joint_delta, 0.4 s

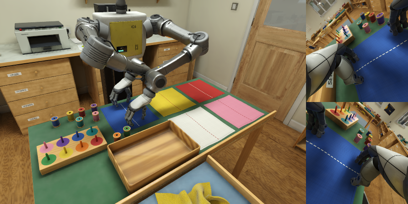R joints 87 31 -107 123 -95 95 22, 341 -155 783, 0 0 -100, -1 -100 0, 55, tips 13 15 134, 25 87 136, 6 87 135, -11 88 131. L joints 83 25 -96 103 73 -31 11, 521 -158 783, 0 0 -100, 1 100 0, 56, tips 13 -15 134, 25 -86 135, 6 -87 135, -11 -88 131. Torso joints 646. Base. Camera 1156 -494 1360, -69 47 -55, 55 84 4

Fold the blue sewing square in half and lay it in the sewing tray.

R496497497495496499500499t500500500i500501500m500499500r500500500 L496498499498497501500499t500500500i500500500m500500500 B500500500
